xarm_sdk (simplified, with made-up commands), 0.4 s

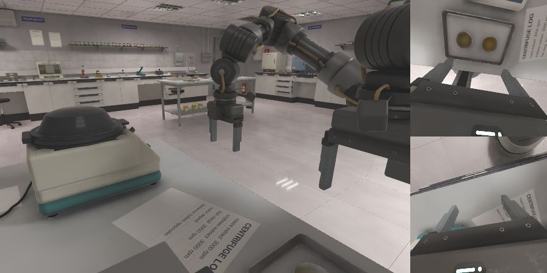R 385 -504 141, 0 0 -100, -5 100 0, 98. L 449 -83 192, 0 0 -100, 0 -100 0, 110. Camera 791 44 377, -50 -81 -30, -85 53 -1
right.set_servo_cartesian([385.4, -504.0, 141.3, 180.0, -0.1, -177.1])
right.set_gripper_position(757)
left.set_servo_cartesian([448.8, -82.9, 192.3, -179.9, 0.0, -0.1])
left.set_gripper_position(850)

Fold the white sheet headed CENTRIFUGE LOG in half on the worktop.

right.set_servo_cartesian([464.3, -461.4, 132.7, 179.8, 0.1, -169.7])
right.set_gripper_position(630)
left.set_servo_cartesian([449.6, -83.1, 192.1, -180.0, 0.0, -0.1])
